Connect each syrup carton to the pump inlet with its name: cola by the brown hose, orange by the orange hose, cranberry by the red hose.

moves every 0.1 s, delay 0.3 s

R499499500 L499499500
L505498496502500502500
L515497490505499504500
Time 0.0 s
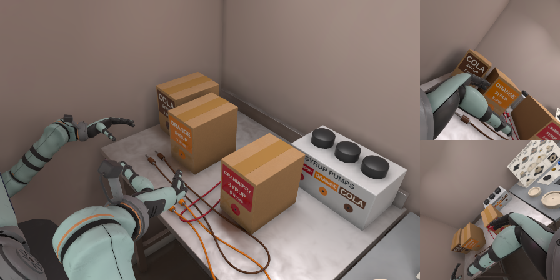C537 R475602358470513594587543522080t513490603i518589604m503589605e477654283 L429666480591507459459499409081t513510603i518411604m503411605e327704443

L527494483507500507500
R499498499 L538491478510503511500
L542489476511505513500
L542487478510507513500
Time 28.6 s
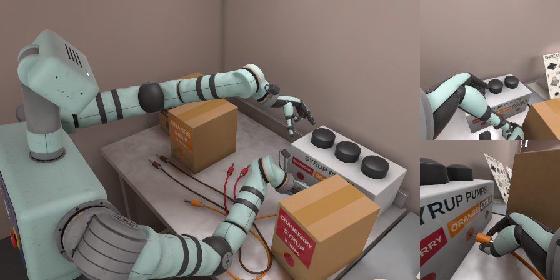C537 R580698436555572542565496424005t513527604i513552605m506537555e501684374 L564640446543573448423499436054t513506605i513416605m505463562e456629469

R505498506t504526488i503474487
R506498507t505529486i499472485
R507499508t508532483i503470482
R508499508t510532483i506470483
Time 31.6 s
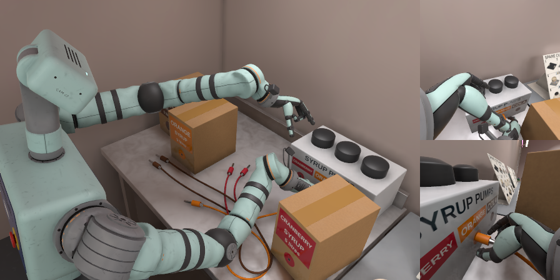C537 R584698438555572542565496424022t513515604i512563605m505536561e504679376 L564640446543573448423499436054t513506605i513416605m505463562e456629469

R466477500498498503500
R460484513497496504500
R459494527496495505500e484500519
R460499534497493504500e486497520
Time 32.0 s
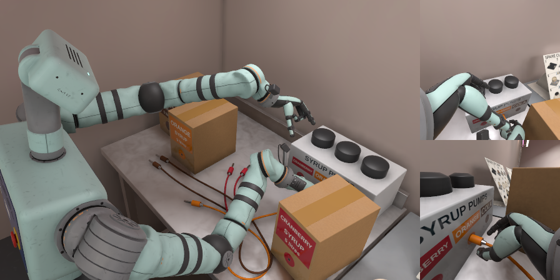C537 R577691436553573543566496425019t513517604i513562605m505536562e501683375 L564640446543573448423499436054t513506605i513416605m505463562e456629469

R459499535500492502500e485498517
R457497532502492501500e489499511
R454497526502492500500e494500505
R452499522503492499500e494503501
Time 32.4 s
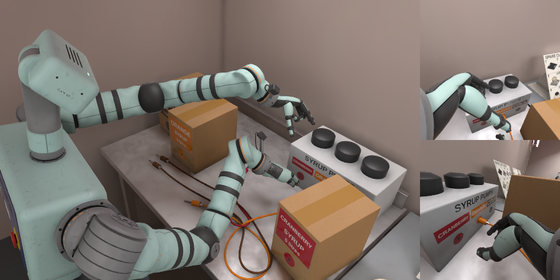C537 R559690448545578544573497431019t513517604i513562605m505536562e494685382 L564640446543573448423499436054t513506605i513416605m505463562e457629469

R450502520504493498500e495504499
R454506517504494498500e496504499
R463509513503495499500e497503498
R474510510503496499500
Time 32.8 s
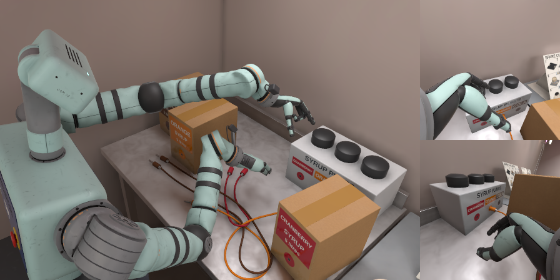C537 R539689460540575552580499440019t513517604i513562605m505536562e489686384 L564640446543573448423499436054t513506605i513416605m505463562e456629469

R485510507502497500500
R493508503501498500500
R497505501
hold
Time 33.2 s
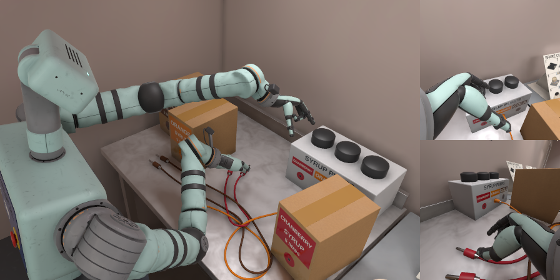C537 R525694466539572558584499445019t513517604i513562605m505536562e486688384 L564640446543573448423499436054t513506605i513416605m505463562e457629469

R499499500
hold
hold
hold
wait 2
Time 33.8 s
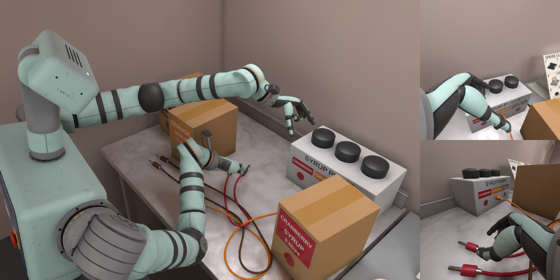C537 R524696467538571559584500446019t513517604i513562605m505536562e486689383 L564640446543573448423499436054t513506605i513416605m505463562e457629469

R500499498
hold
R499498499
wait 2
R503507505
R507515510
R508517511
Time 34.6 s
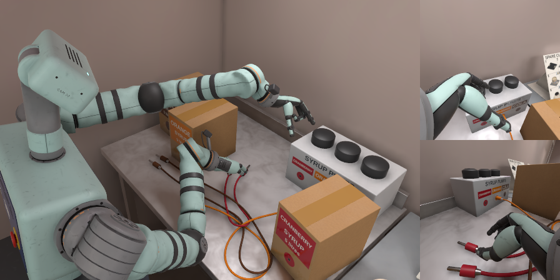C537 R524696466538571559584500446019t513517604i513562605m505536562e486689383 L564640446543573448423499436054t513506605i513416605m505463562e457629469

R507515510
R505513508e507491505
R503509507501499500500
R502506504
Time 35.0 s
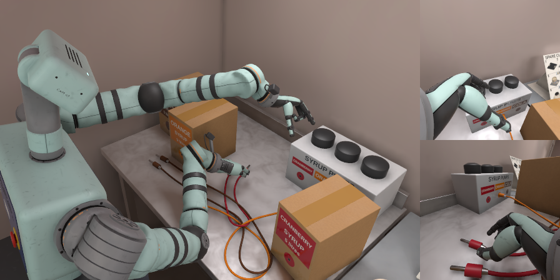C537 R527702470538571559584500446019t513517604i513562605m505536562e487687385 L564640446543573448423499436054t513506605i513416605m505463562e456629469

R502503502
hold
hold
Rt500502500i500497500
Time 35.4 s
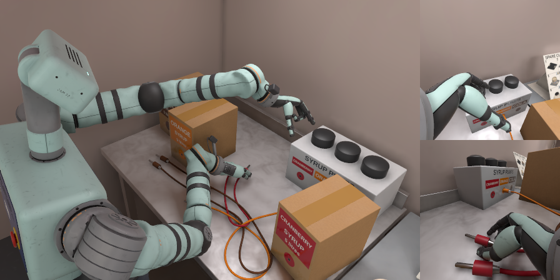C537 R529707474538571560585500447019t513517604i513562605m505536562e489684386 L564640446543573448423499436054t513506605i513416605m505463562e456629469

Rt500505500i500495500
Ri500495500
Rt500504500i500494500
R499498500t500504500i500494500
Rt499504500i500494500
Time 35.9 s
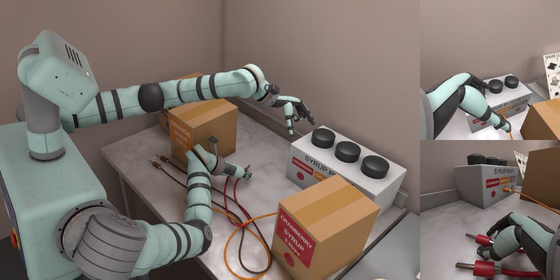C537 R529707474538571560585500447016t513520604i513559606m505536562e489684387 L564640446543573448423499436054t513506605i513416605m505463562e456629469

Rt499504500i500494500
R499497499t499504500i500494500
Rt500501500i500497499
R499497499t501505498i501494497m500500499
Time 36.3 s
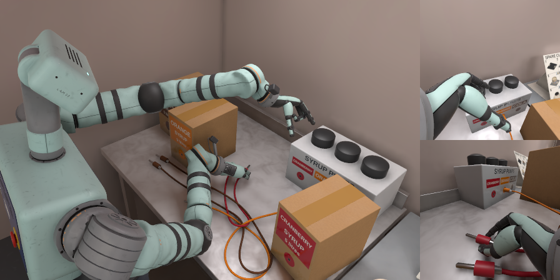C537 R529707474537571560585500447008t513524604i513553606m505536562e489684387 L564640446543573448423499436054t513506605i513416605m505463562e456629469

Rt501509497i501491496m500500497
Rt501510497
Ri501492498m500500497
Rm500500497
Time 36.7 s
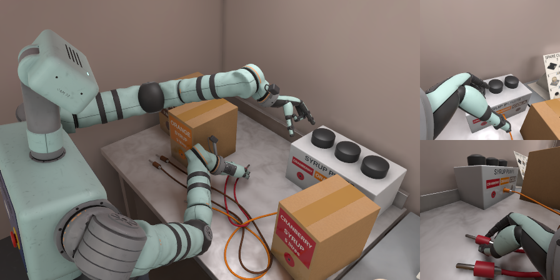C537 R529707474537571560585500447007t513524605i513551605m505536562e489684387 L564640446543573448423499436054t513506605i513416605m505463562e456629469

Rt501506499i501495499
Rm500500497
R499494499
R499489499m500501498
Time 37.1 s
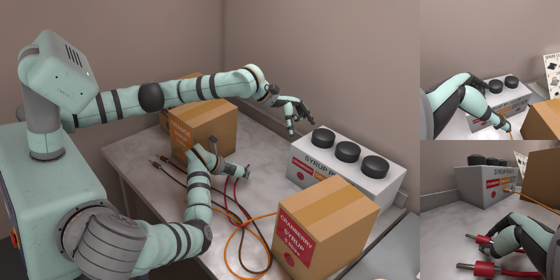C537 R529707474537571560585500447006t513525604i513551605m505537558e489684387 L564640446543573448423499436054t513506605i513416605m505463562e456629469

R499484499
R499480500
R499480500
R499483499
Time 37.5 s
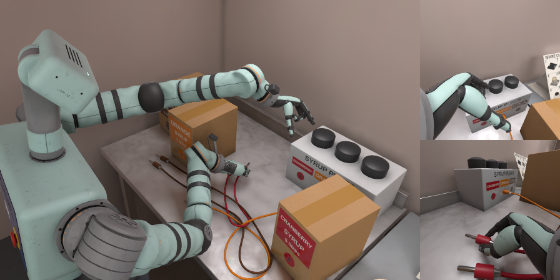C537 R529704474537571560585500447007t513525604i513551605m505537555e489684387 L564640446543573448423499436054t513506605i513416605m505463562e456629469

R499489499
R499494500
hold
hold
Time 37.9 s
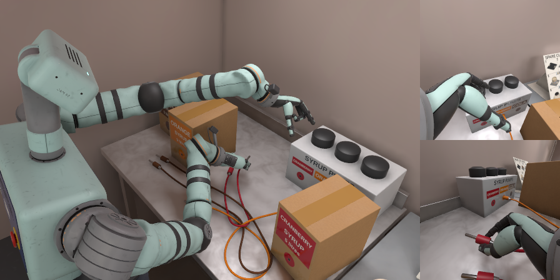C537 R529697474537571560585500447007t513525604i513551605m505538555e489683388 L564640446543573448423499436054t513506605i513416605m505463562e456629469

R505493495497497499500
R513487490493494497500e517494493
R523483483490492496500e526493486
R531480475488491495500e530493480
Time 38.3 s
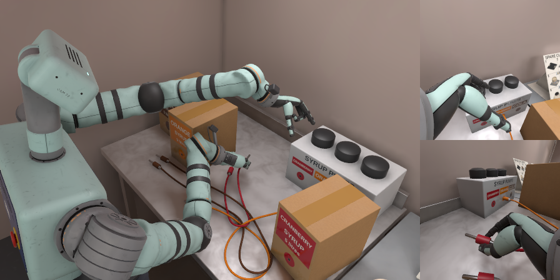C537 R529696474537571559585500447007t513525604i513551605m505538555e489683388 L564640446543573448423499436054t513506605i513416605m505463562e456629469

R533480469487491494500e530494475
R531480465488492495500e528494472
R525481460489495496500t501508498i501493498e523497470
R517483456489497496500t501509498i501492498m500500499e516502469
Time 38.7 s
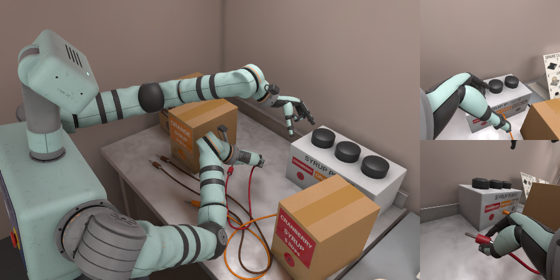C537 R540689465535578552590486460007t513525604i513551605m505538555e498681382 L564640446543573448423499436054t513506605i513416605m505463562e457629469

R505488453491500496500t501510497i501491497e506510470
R494493451494503497500t501511497i501490497m500500498e496517471
R485498452497506497500t502512496i502488496e487522474
R479503453498507498500t501512496e480526477
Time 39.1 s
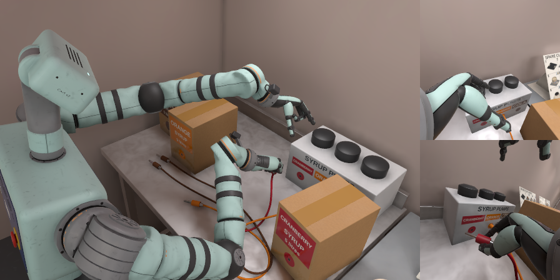C537 R550682447537583541592474470006t513525604i513551606m505538554e508680368 L564640446543573448423499436054t513506605i513416605m505463562e456629469

R476506454499508499500e475527478
R475509455500510498500e468528479
R475511455501511498500e462527479
R477512455502511499500e459525477
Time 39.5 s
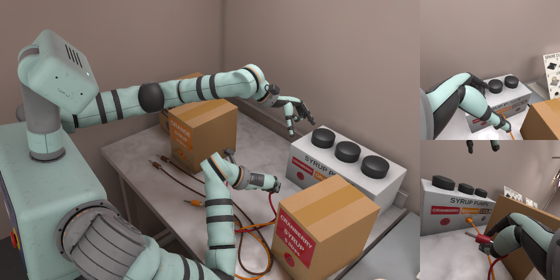C537 R544682425543584535588470464006t513526604i514551606m505538553e503690356 L564640446543573448423499436054t513506605i513416605m505463562e456629469

R481513453503512498500e461520473
R485514452504514498500e462516471
R491515452505516498500e465512471
R496514453506517497500e465508473
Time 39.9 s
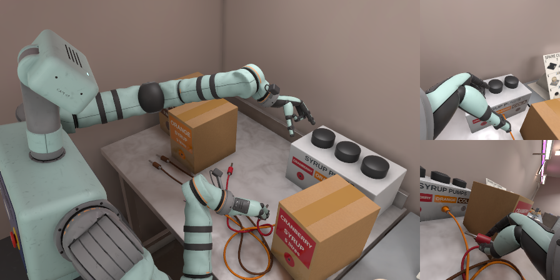C537 R534687405549582530582469451006t513526604i514551606m505538553e488702345 L564640446543573448423499436054t513506605i513416605m505463562e456629469

R501513456507517497500e470505476
R505511461507517497500e479502482
R507508470506515497500e487501491
R507504480504512498500e490502500
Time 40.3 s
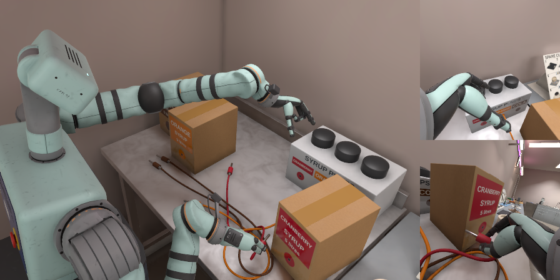C537 R532693384558577525567471432006t514526604i514551606m505538553e472707331 L564640446543573448423499436054t513506605i513416605m505463562e457629469

R506502489503509498500e492502507
R504501496502506499500e495502509
R502499499501503499500e498501507
Re501501504
